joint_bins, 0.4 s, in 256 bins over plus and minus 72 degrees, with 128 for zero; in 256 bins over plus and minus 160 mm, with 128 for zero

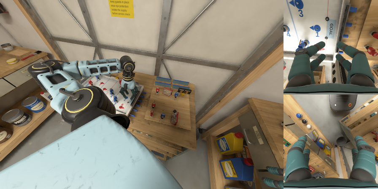R joints -18 134 35 127 -50 73 142, 358 -201 289, 0 0 -100, 0 100 0, 112, tips 19 -66 131, 19 66 131, -19 66 131, -19 -66 131. L joints 99 113 -108 129 -95 89 -38, 269 431 119, -8 -4 -100, 59 -81 -1, 27, tips 18 22 131, 19 -21 131, -19 -22 131, -19 21 131. Torso joints 766. Base. Head 53 50. Camera 97 63 602, 38 52 -77, 80 -60 0

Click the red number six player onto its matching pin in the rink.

128 128 128 128 128 128 128 255 128 128 128 128 128 128 128 128 128 128 128 128 125 90 123 127 143 116 163 61 128 128 128 128 128 128 128 128 128 128 128 128 128 128 128 128 128 128
